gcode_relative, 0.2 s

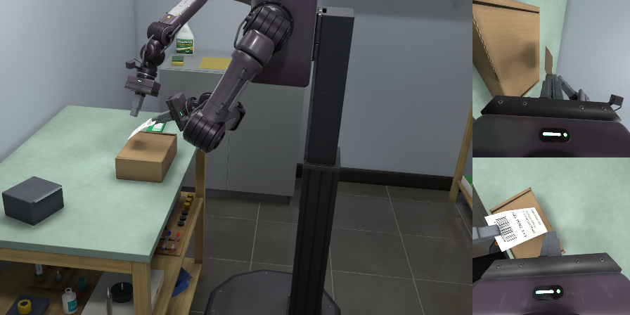R 531 -40 984, 18 47 -86, 93 -35 1, 0. L 436 18 991, 90 -12 -42, 43 3 90, 0. Base. Camera -60 1609 1652, 13 -89 -43, -99 -16 4

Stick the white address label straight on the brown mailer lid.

T1 G91 G1 X-0.6 Y-0.8 Z0.3 A0.0 B0.0 C0.0 S0.4
T2 G91 G1 X-2.3 Y-3.7 Z-0.5 A0.2 B0.2 C0.4 S0.2
